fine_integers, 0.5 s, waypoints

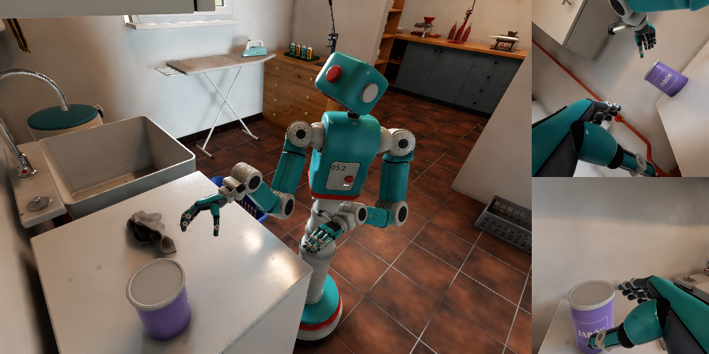R 407 -378 184, 83 -7 -55, 5 -98 20, 57, tips 10 -3 82, 14 64 83, 3 65 83, -8 65 80, -19 65 69. L 357 -119 87, 55 -53 -65, -47 45 -76, 63, tips 10 8 81, 14 -69 82, 3 -70 83, -8 -70 80, -19 -69 68. Camera 796 -236 620, -81 -1 -59, -5 100 5
40737,-37753,18418,26263,2097,14076,5747,991,-273,8226,1389,6435,8292,262,6494,8273,-824,6544,8029,-1862,6527,6946,35682,-11923,8699,-10133,23845,-11040,6340,995,758,8135,1394,-6945,8210,261,-6976,8270,-829,-7024,8021,-1856,-6866,6760

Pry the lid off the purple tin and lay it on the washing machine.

47980,-42393,17418,26273,2098,14063,5754,999,-296,8222,1394,6442,8311,264,6510,8273,-829,6506,8028,-1857,6564,6961,35698,-11952,8618,-10066,23801,-11003,6340,993,756,8135,1394,-6941,8211,261,-6972,8271,-831,-7024,8021,-1857,-6864,6761
